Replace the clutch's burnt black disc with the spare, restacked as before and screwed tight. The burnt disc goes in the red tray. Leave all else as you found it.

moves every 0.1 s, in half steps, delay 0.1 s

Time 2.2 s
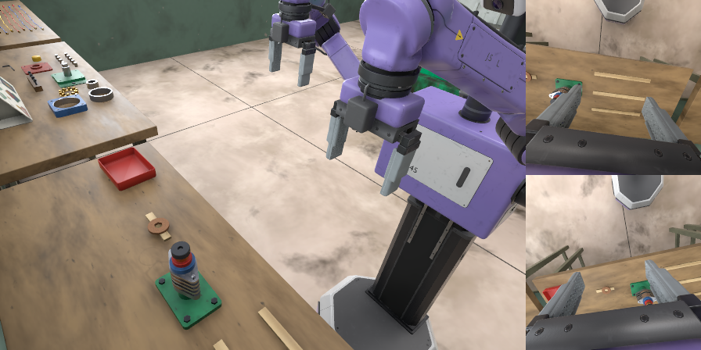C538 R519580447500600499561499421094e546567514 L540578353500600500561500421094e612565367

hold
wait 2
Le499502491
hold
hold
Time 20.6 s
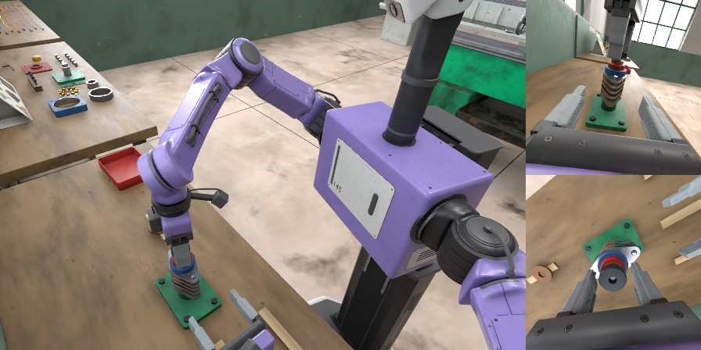C538 R464644365500600500513500401054e492569441 L483655342436500577577500564083e589618274

R498500500500654500460
R498500500500570500460
R498498500500472500461e491508507
R498498500500392500500
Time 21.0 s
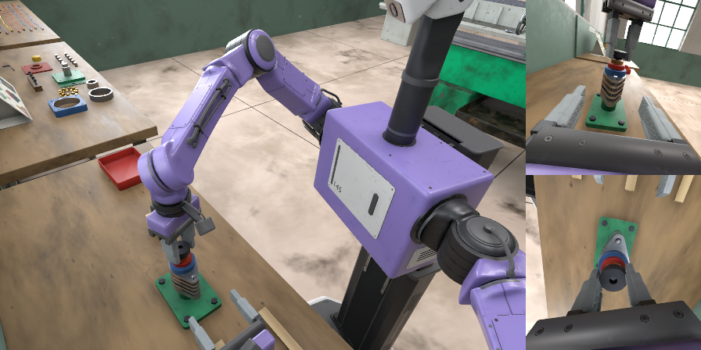C538 R464644365500600500448500414037e497565438 L483655342436500577577500564083e589618274

R498498500500352500500e456542530
R498498500500336498500
R498496500500332498500
R498496500500330498500e456552524
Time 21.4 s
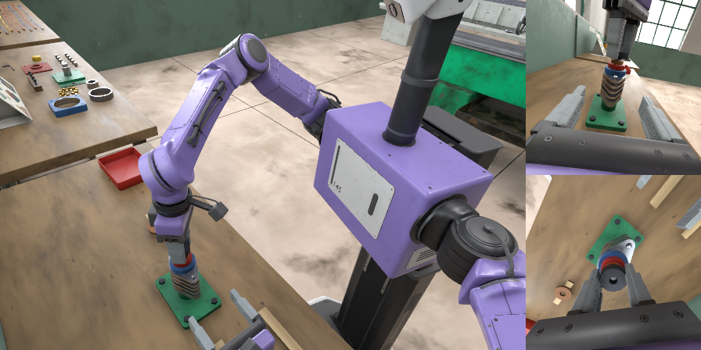C538 R464644365500600500519500402037e490571443 L483655342436500577577500564083e589618274

R500496498500330498500
R500496498500330498500e461558521
R500496498498330498500
R500496498498330498500e468558514
